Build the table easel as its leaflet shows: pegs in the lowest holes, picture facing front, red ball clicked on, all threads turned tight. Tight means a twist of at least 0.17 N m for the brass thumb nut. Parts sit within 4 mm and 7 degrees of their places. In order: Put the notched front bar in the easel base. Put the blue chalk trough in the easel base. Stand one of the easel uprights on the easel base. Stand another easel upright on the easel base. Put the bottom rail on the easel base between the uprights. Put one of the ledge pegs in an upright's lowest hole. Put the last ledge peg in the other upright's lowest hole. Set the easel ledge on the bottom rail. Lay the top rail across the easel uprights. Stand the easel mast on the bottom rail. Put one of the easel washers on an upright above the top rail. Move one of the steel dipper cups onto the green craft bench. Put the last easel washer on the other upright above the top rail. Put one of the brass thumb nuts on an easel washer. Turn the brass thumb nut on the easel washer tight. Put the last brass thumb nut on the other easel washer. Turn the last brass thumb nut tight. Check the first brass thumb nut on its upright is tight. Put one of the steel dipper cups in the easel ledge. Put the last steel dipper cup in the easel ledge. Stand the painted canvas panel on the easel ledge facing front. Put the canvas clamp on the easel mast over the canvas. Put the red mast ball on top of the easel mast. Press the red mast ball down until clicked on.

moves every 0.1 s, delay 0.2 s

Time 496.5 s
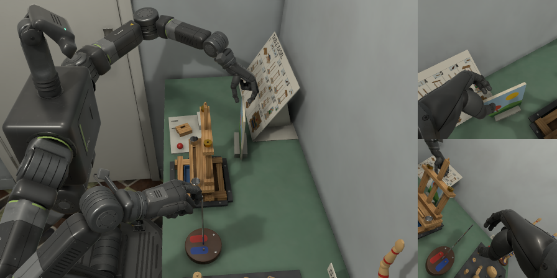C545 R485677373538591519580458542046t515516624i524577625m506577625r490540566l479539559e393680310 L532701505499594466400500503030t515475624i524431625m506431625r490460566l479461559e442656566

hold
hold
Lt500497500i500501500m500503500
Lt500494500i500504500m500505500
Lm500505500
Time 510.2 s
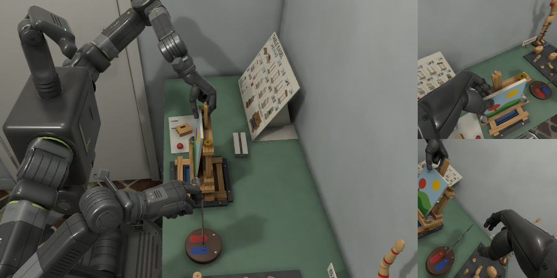C545 R485677373538591520580458542046t515516624i524577625m506577625r490540566l479539559e394681310 L494681461487591462401486499008t515466625i523442625m502444625r490457556l478458551e448635554

Lr500502506l501502505
Lm502498500
Lm502499500r500500504l501501504
L500498502r500500502
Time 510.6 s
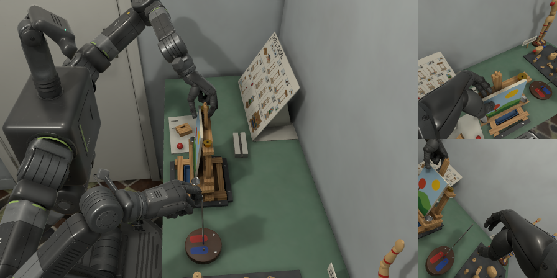C545 R485677373538591520580458542046t515516624i524577625m506577625r490540566l479539559e394681310 L494681461487591462401486499020t515471624i523437625m504437625r490459560l478460555e448635554

L501489506r500500502
L502478512t500503500i501496500m500496500l500500501
L498475523500500501500t500509500i501490500m500491500r500500501
L492479534501500503500t500503500i500496500m500497500
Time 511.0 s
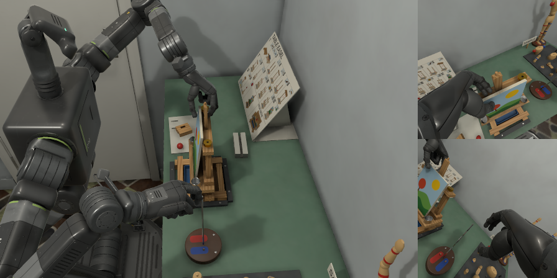C545 R485677373538591520580458542046t515516624i524577625m506577625r490540566l479539559e394681310 L494679461487592462401486499020t515471624i523436625m506436625r490459565l479461559e447635554

L486488544501500504500t500506500i500494500m500494500e472505527
L483497549501499504500t500509500i500491500m500491500e467510531
L485510549500497503500t500514500i500486500m500485500
L490520548499494501500t500516500i500484500m500484500
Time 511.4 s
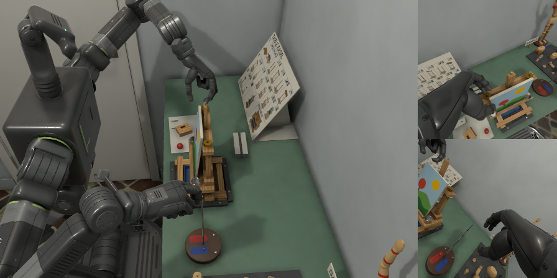C545 R485677373538591520580458542046t515516624i524577625m506577625r490540566l479539559e394680310 L492671473485591462401483499033t515477624i524429625m506430625r490459565l478461559e440636561

L498530543499491499500
L504537538498488497500
L507542533497487495500
L508544532497486494500
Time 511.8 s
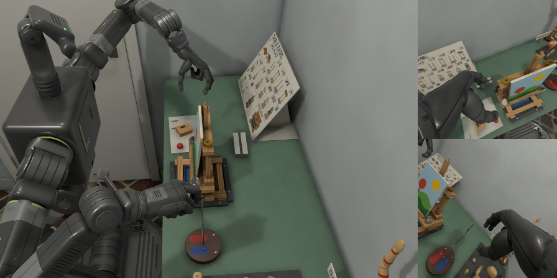C545 R485677373538591520580458542046t515516624i524577625m506577625r490540566l479539559e393680310 L487678491486591460402482491068t515494624i524411625m506411625r490459565l478461560e427644573

L505544530497487494500
L501546529497488494500
L494546526497489495500
L488547523497490495500
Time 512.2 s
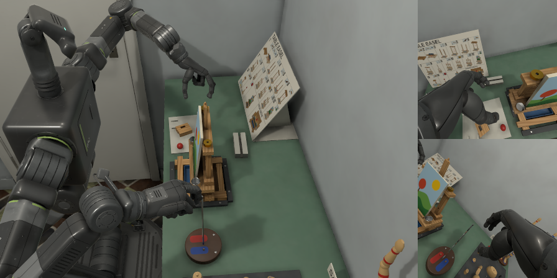C545 R485677373538591520580458542046t515516624i524577625m506577625r490540566l479539559e393680310 L491695503500590456404488475071t515496624i524410625m506410625r490459565l478461560e416656580

L482547519497492495500
L478547517498494494500
L476546515498495494500
L474544514498495495500
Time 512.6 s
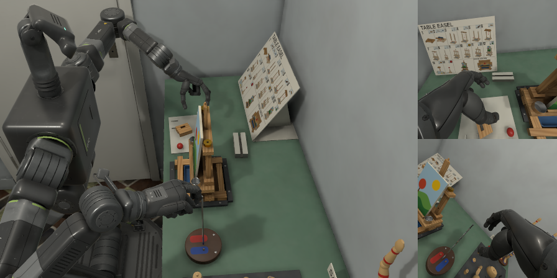C545 R485677373538591519580458542046t515516624i524577625m506577625r490540566l479539559e393680310 L487713513513587453408493462071t515496624i524410625m506410625r490459565l478461560e404665584

L476543512498496496500
L480541510499497497500
L488536506500498498500
L495529503500499499500
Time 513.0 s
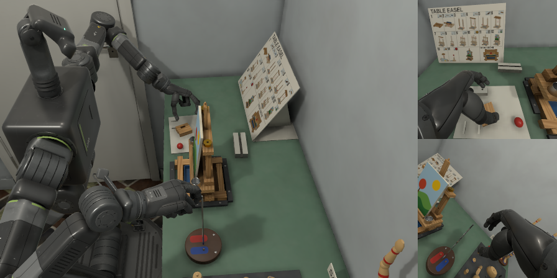C545 R485677373538591519580458543046t515516624i524577625m506577625r490540566l479539559e393680310 L477731518522584451410498456071t515496624i524410625m506410625r490459565l478461560e391669584

L499518500
hold
hold
hold
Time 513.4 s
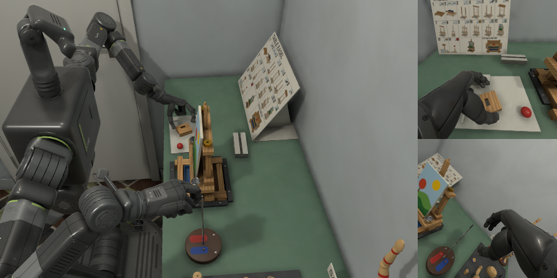C545 R485677373538591519580458542046t515516624i524577625m506577625r490540566l479539559e393680310 L474743519524584451411500455071t515496624i524410625m506410625r490459565l478461560e392670584

hold
L502500500
L503500500
L503500500
hold
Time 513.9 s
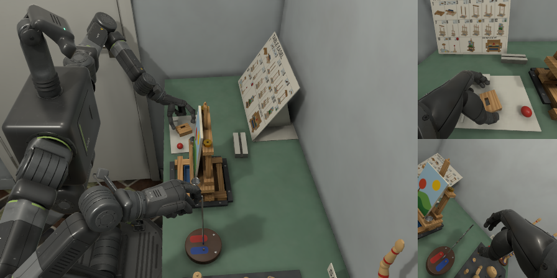C545 R485677373538591519580458543046t515516624i524577625m506577625r490540566l479539559e393680310 L474743519524584451411500455071t515496624i524410625m506410625r490459565l478461560e392670584

hold
hold
L500507500
L500513500500499500500
L500515500
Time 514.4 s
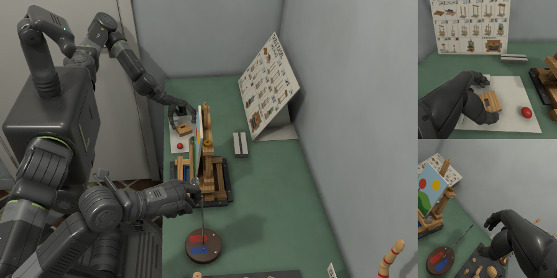C545 R485677373538591519580458542046t515516624i524577625m506577625r490540566l479539559e393680310 L474743519524584451411500455071t515496624i524410625m506410625r490459565l478461560e393670584

L500512500
L500507500
hold
hold
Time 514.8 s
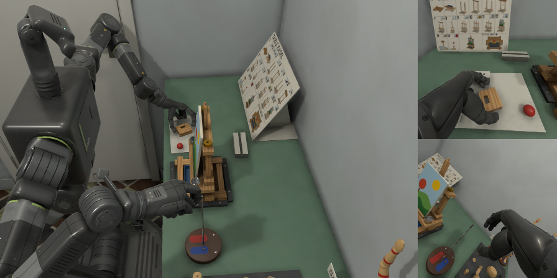C545 R485677373538591519580458542046t515516624i524577625m506577625r490540566l479539559e393680310 L474748519525584452411500454071t515496624i524410625m506410625r490459565l478461560e396671584

Lt500495500i500504500m500503500
Lt500492500i500506500m500505500
Li500506500m500505500
Lt500494500i500506500m500505500
Lt500495500i500506500m500505500
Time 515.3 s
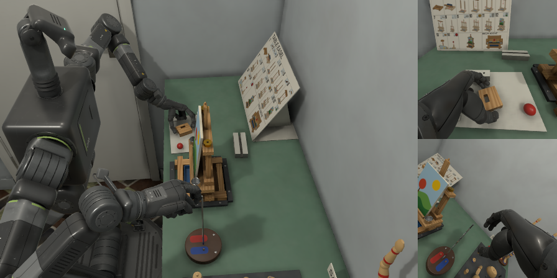C545 R485677373538591519580458542046t515516624i524577625m506577625r490540566l479539559e393680310 L474749519525584451411500454064t515492624i524413625m506413625r490459565l478461560e396671584

Lt500496500i500506500m500505500
Lt500501500i500500501m500505500
Lt500499500i500501500m500500501
Lt501490500i499504500m500502500r500500499l500500499
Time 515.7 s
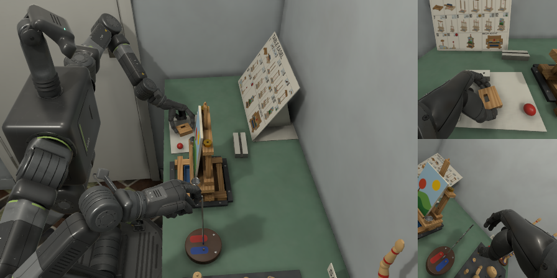C545 R485677373538591519580458542046t515516624i524577625m506577625r490540566l479539559e393680310 L474749519525584451411500454053t515488624i524420625m506419625r490459565l478461560e396671584

Lt501481498i499509499m500506498r500500497l501500497
Lt502477497i499511499m500510498
L501495501m500510498r500500497l501499497
L501490500t501478496i499513498m500511498r500500497l501499497
L501482500
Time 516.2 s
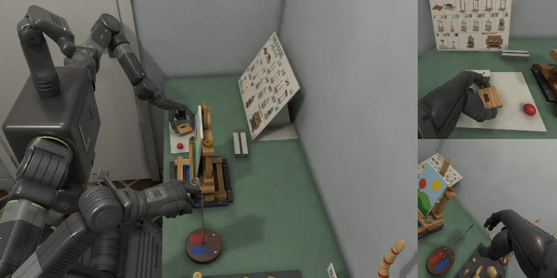C545 R485677373538591519580458542046t515516624i524577625m506577625r490540566l479539559e393680310 L474749519525584451411500454051t515486624i524420626m506419625r490459563l479461557e396671584

L500477500r500500497l500500498
L501474501
L500476500t502478496r500499497l500500498
L501484500
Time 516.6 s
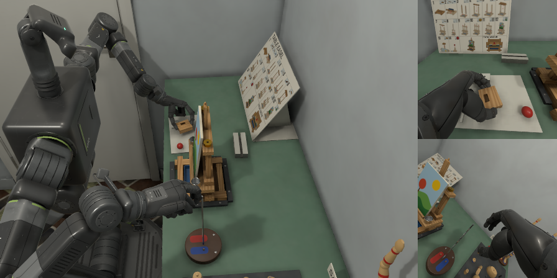C545 R485677373538591519580458542046t515516624i524577625m506577625r490540566l479539559e393680310 L474743519525584452411500454051t514486624i524420625m506420625r490459560l479460554e392670584

hold
Lr499499499l500499499
hold
hold
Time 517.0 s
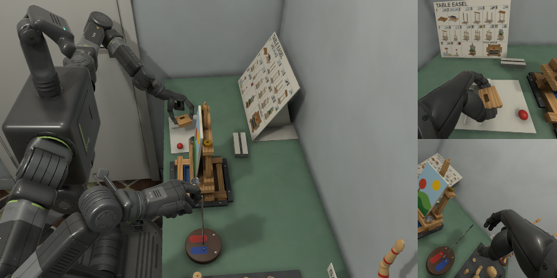C545 R485677373538591519580458542046t515516624i524577625m506577625r490540566l479539559e393680310 L474736519525584451411500454051t514486624i524420625m506420625r490459557l479460552e389669584

hold
Lr500499499l500499499
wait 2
L506487495500505500500
L513473489499511500500
L519460484499515500500
L522453482499518500500
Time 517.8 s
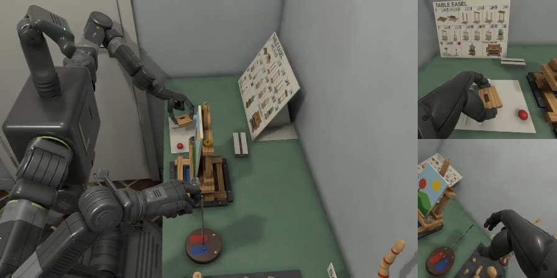C545 R485677373538591519580458542046t515516624i524577625m506577625r490540566l479539559e393680310 L474735519524584451410500456051t514486624i524420625m506420625r490457556l478458551e389669584

L523450480499520500500
L523449479499520500500
L523449478498520500500
L523450479498520500500
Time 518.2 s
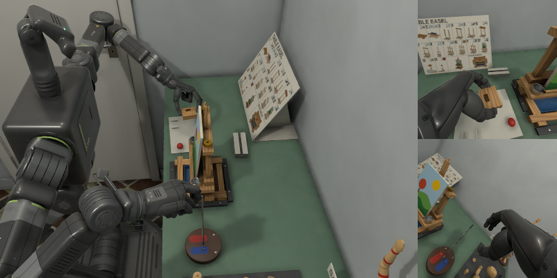C545 R485677373538591519580458542046t515516624i524577625m506577625r490540566l479539559e393680310 L481718512512583446403499477050t514486624i524420625m506420625r490457556l478458551e393668584

L522450479498520500500e538486495
L521450478499520500500e541484491
L519449476499520500500e541483490
L516449474499521500500e541482485
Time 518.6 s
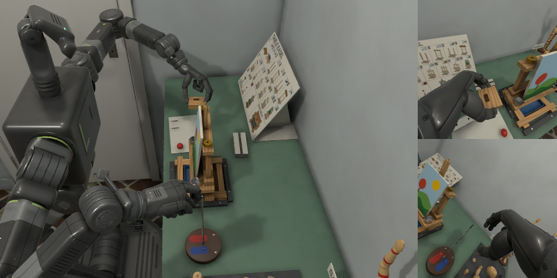C545 R485677373538591519580458542046t515516624i524577625m506577625r490540566l479539559e393680310 L490698504497582443400499504050t514486624i524420625m506420625r490457556l478458551e407664583

L511451473499521500500
L506453471499520499500
L500454469499520499500
L495455467499520499500
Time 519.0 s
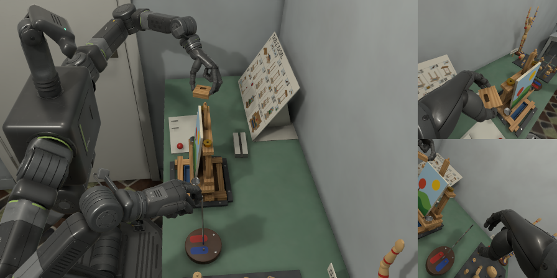C545 R485677373538591519580458542046t515516624i524577625m506577625r490540566l479539559e393680310 L495679494482582445405500532050t514486624i524420625m506420625r490457556l478458551e423657578

L492456465499521499500e532480476
L491457465499521499500
L491457465500521499500
L491459465500520499500
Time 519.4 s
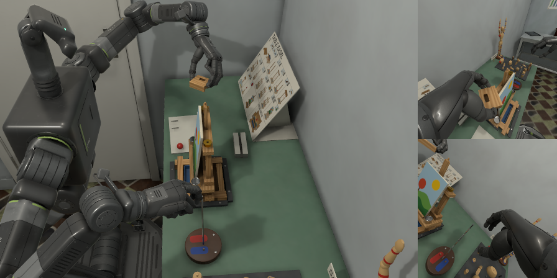C545 R485677373538591519580458542046t515516624i524577625m506577625r490540566l479539559e393680310 L494661481468581451417501556050t514486624i524420625m506420625r490457556l478458551e436650569

L492464467500520500500
L495472470500520500500
L500485474501521499500
L504496478501521499500e525495462
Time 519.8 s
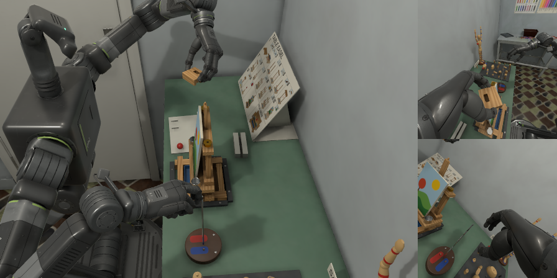C545 R485677373538591519580458542046t515516624i524577625m506577625r490540566l479539559e393680310 L490645468457582462436502577050t514486624i524420625m506420625r490457556l478458551e449643556

L508508482501521499500e523498463
L510514484501520499500
L512519486502520499500
L512521487502520499500
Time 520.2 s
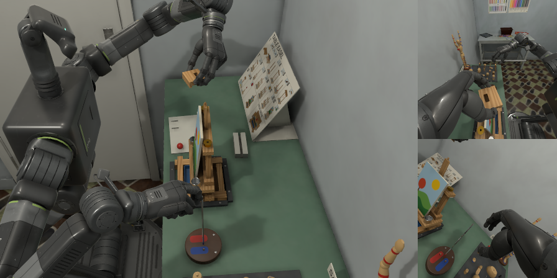C545 R485677373538591519580458542046t515516624i524577625m506577625r490540566l479539559e393680310 L491643459449583477461502592050t514486624i524420625m506420625r490457556l478458551e459640541

L510524489502517499500
L507524491501513499500
L504517496501507499500
hold
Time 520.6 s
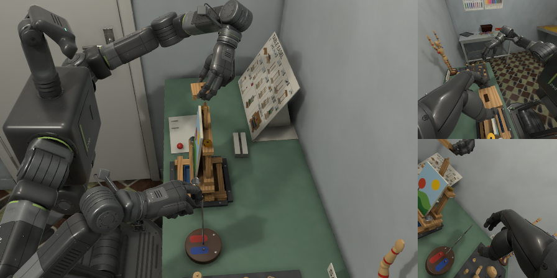C545 R485677373538591519580458542046t515516624i524577625m506577625r490540566l479539559e394680310 L495651454446584493486500599050t514486624i524420625m506420625r490457556l478458551e467643527

hold
hold
hold
Lt503478496i499512499m499511498
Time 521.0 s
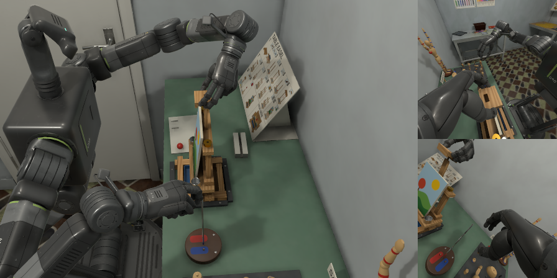C545 R485677373538591519580458542046t515516624i524577625m506577625r490540566l479539559e394680310 L497656453446584497492499600050t514486624i524420625m506420625r490457556l478458551e468645523

L499499501
L498498502
L497498502
hold
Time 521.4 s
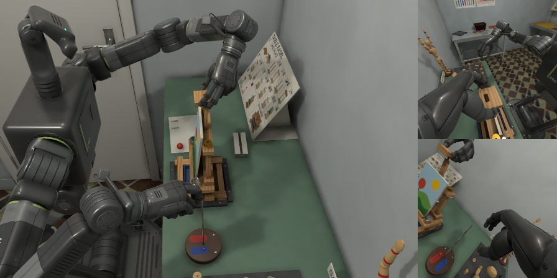C545 R485677373538591520580458542046t515516624i524577625m506577625r490540566l479539559e394680310 L497655453447584497492499600051t515486624i524420626m506420625r490457556l478458551e468645523

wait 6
Lt501478495
hold
L500503501499501500500
L501507500498502501500
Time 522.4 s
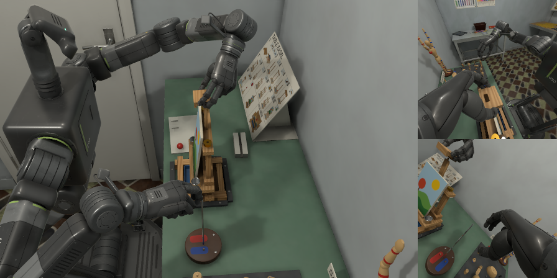C545 R485677373538591520580458542046t515516624i524577625m506577625r490540566l479539559e394680310 L496655453447584497492499600050t516486624i524420626m506420625r490457556l478458551e468645524

L501509500498502502500
L500507501
L499506501t500478496m500511497
L499504501
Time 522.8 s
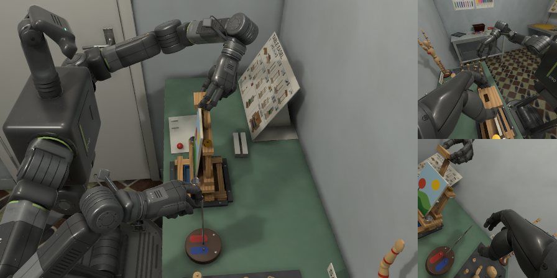C545 R485677373538591520580458542046t515516624i524577625m506577625r490540566l479539559e394680310 L497657452445584496494500600050t515486624i524420626m506420625r490457556l478458551e469647524

L499502501
hold
hold
L499505501
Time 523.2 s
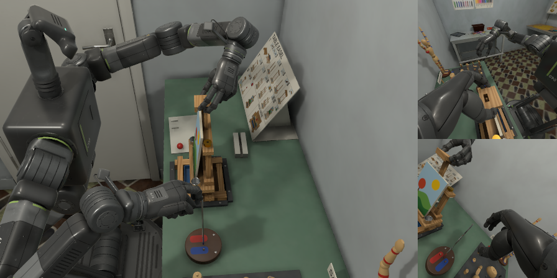C545 R485677373538591520580458542046t515516624i524577625m506577625r490540566l479539559e394680310 L497660452445583496494501600050t514486624i524420626m506420625r490457556l478458551e469649524

L499511501e500502504
L500515501e500506504
L500516502e500508505
L500516501
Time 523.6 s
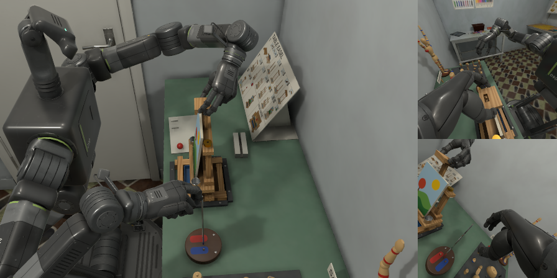C545 R485678373538591520580458542046t515516624i524577625m506577625r490540566l479539559e394680310 L496663452445583496494501600050t514486624i524420626m506420625r490457556l478458551e469649525

L499517501
L499516501
L499516502
L499515501
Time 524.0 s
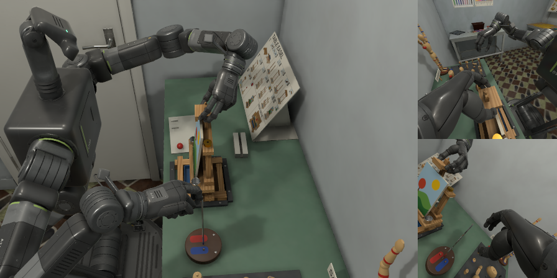C545 R485677373537591520580458542046t515516624i524577625m506577625r490540566l479539559e394681310 L497669452445583496494501600050t514486624i524420626m506420625r490457556l478458551e469653527

L500512501
L500508501
hold
hold
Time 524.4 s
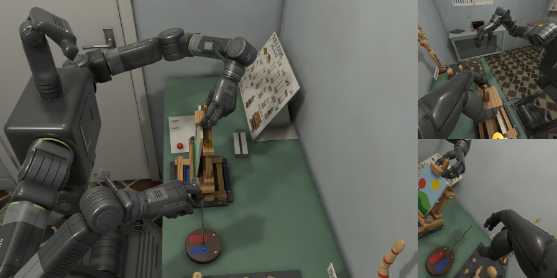C545 R485677373538591520580458542046t515516624i524577625m506577625r490540566l479539559e394681310 L497675452445583496494501600050t514486624i524420626m506420625r490457556l478458551e469657528

hold
Lt501489499i500506500m500506499
Lt501500500i500501500m500501500
Lt500501500i500499500m500499500
Lt500501500i500498500m500498500
Lt499501500i500498500m500498500
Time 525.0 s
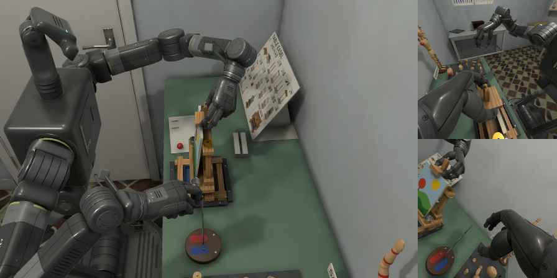C545 R485677373538591520580458542046t515516624i524577625m506577625r490540566l479539559e394681310 L497676452445583496494501600053t515488624i524420626m506420625r490457556l478458551e469657528

Lt500502500i500497500m500497500
Lt500506500i500494500m500494500r500501504l500501503
Li500495500m500496500
Lr500502507l501502506
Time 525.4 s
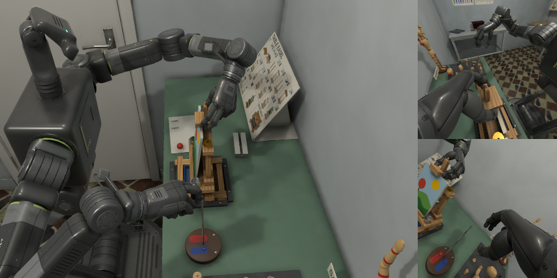C545 R485677373538591520580458542046t515516624i524577625m506577625r490540566l479539559e394681310 L497676452445583496494501600058t514490624i524416626m506416625r490457556l478458551e469657528

Lt501501500l501500503
Lr500500503l500499503
Lr500500502l500500502
L503493501r500500502
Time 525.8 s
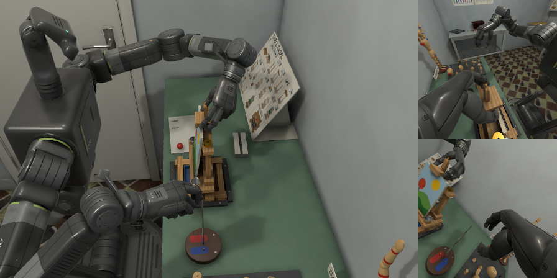C545 R485677373538591520580458542046t515516624i524577625m506577625r490540566l479539559e394681310 L497676452445583496494501600066t515494624i524413626m506413625r490459563l478459556e469657528

L510482502
L514469505500501498500t500498501i500499500r500500502l501501502e501478482
L511460509501501496500t500493501i500501500m500503500r500500501l501501501
L502454516501500493500t500497500i500500499m500502500
L491454524502499491500t500493500i500506500m500507500
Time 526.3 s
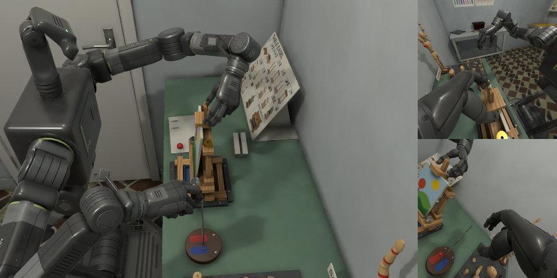C545 R485677373537591519580458542046t515516624i524577625m506577625r490540566l479539559e394681310 L500670453445584496494501600066t515494624i524412626m506413625r490459565l478460559e470654524

L480454532502499488500t500492500i500511500m500505500
L471461536503499485500t500497500i500511500m500505500e477475540
L465475539503499484500t500497500i500505500m500505500e471484550
L460490540502499483500t500498500m500502500e466496557
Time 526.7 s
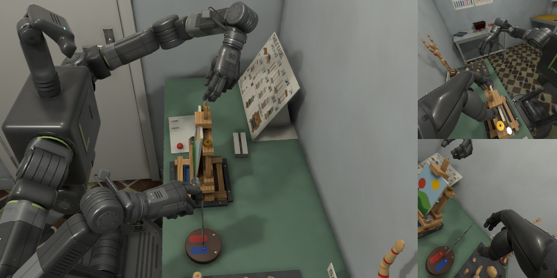C545 R485678373537591520580458542046t515516624i524577625m506577625r490540566l479539559e393680310 L499652461456590498494499600052t515486625i524418626m506419625r490460566l479461559e466643528

L462509537501499485500t500489498i499505499m500505499r500500498l500500499e466508556
L468529531501499488500t500500499i500501500m500501500r500501500l500500501
L478543523500499491500t500501500m500501500r500500501l500500501
L487551516500499494500r500500501
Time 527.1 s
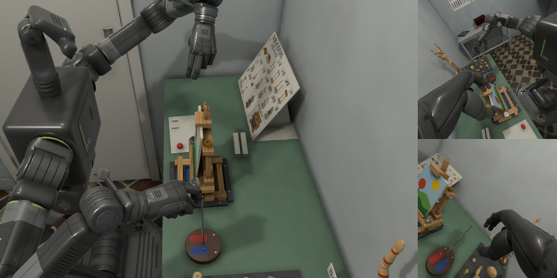C545 R485677373538591520580458542046t515516624i524577625m506577625r490540566l479539559e394680310 L485648476477597500492498600041t515480624i524425625m506424625r490460566l479461559e454640549

L492556512e482529526
L494557510500500498500e482525523
L494557510500500497500
L494557510500500496500
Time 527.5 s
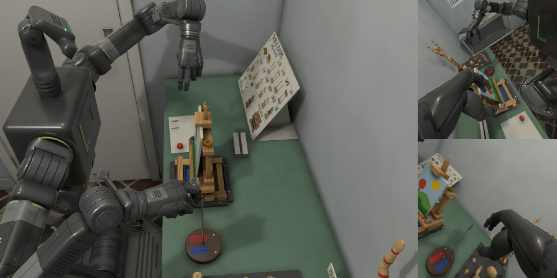C545 R485677373538591520580458542046t515516624i524577625m506577625r490540566l479539559e394681310 L479667483486599501490498599042t515481624i524425626m506424625r490460566l479461560e445651563

L493556510499499497500
L494556510499499497500
L494556510500499497500e480519513
L494557510500500497500
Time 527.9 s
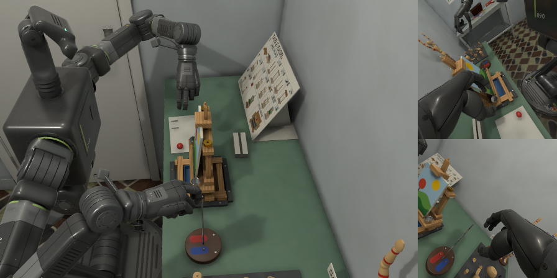C545 R485677373538591520580458542046t515516624i524577625m506577625r490540566l479539559e394681310 L477690487490600500490499599042t515481624i524425626m506424625r490460566l479461560e437661570

L494556509500500496500
L494556510500499496500
L494556510500499497500
L494556510499499497500
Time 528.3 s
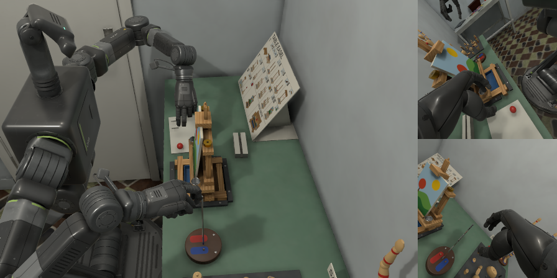C545 R485677373538591519580458543046t515516624i524577625m506577625r490540566l479539559e393680310 L474712490494600500489499599042t515481624i524425626m506425625r490460566l479461560e430669575

L494553508499500497500
L496546507500500497500e493511502
L498531504
L499515502
